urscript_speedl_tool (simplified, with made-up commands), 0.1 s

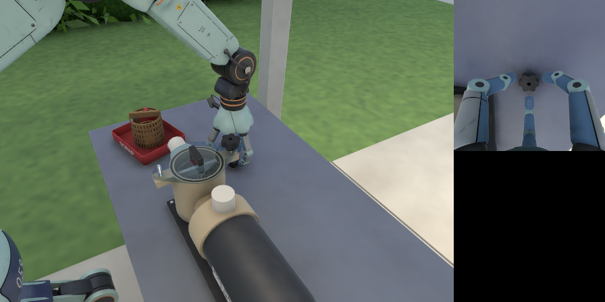R 7 548 660, -1 100 0, 99 1 13, 50, tips 0 -33 147, 28 17 147, -29 17 146. Base. Camera 1248, -1 63 78, 100 2 0

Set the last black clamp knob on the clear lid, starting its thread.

speedl(in_tool([0.001, 0.001, 0.026, 0.00, 0.00, 0.00]), a=5)
rq_move(166)
set_thumb([0.000, 0.000, 0.000])
set_index([0.000, 0.000, 0.000])
set_middle([0.000, 0.000, 0.000])
set_base([0.000, 0.000, 0.00])
